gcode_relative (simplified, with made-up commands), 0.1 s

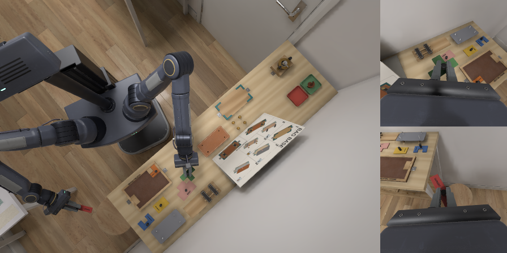R 413 -357 111, 69 32 -64, 42 -91 0, 12. L 506 243 190, 70 -27 -66, -36 -93 0, 12. Base. Camera 391 305 1256, -9 5 -100, 45 90 1

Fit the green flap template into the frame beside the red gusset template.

T1 G91 G1 X9.1 Y22.2 Z-2.2 A0.0 B0.0 C3.2 S0.0
T2 G91 G1 X0.0 Y0.0 Z0.0 A0.0 B0.0 C0.0 S0.0
